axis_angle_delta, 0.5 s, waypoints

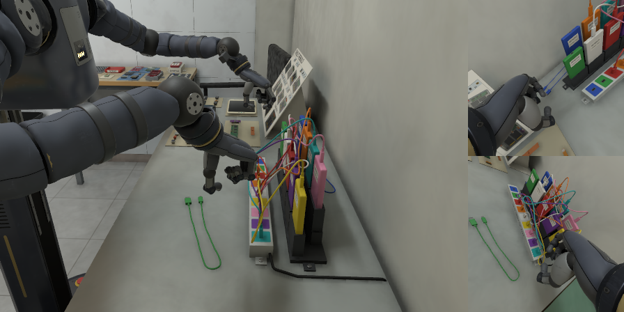R 426 -260 913, 0 0 -100, 82 57 0, 15, tips 17 26 107, 17 68 108, 6 44 74, -10 40 66, -21 40 59. L 569 259 891, 1 -18 -98, -93 36 -8, 13, tips 17 -27 106, 17 -67 107, 7 -43 74, -10 -40 66, -21 -39 59. Base. Camera 382 -842 1265, 9 90 -44, 100 -9 1

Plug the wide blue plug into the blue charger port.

right position: 0.0 0.0 0.0; gripper: 1.5; thumb: 0.0 -0.1 0.0; index: 0.0 0.0 0.0; middle: 0.0 0.0 -0.1; ring: 0.0 0.0 0.0; little: 0.0 0.0 0.0
left position: 10.4 -1.5 -4.1; rotation: 0.09 0.17 0.98 24.6; gripper: 0.7; thumb: 0.0 -0.5 -0.1; index: 0.0 0.7 -0.1; middle: -0.1 -0.1 0.0; ring: 0.0 0.0 -0.1; little: 0.1 0.0 -0.1
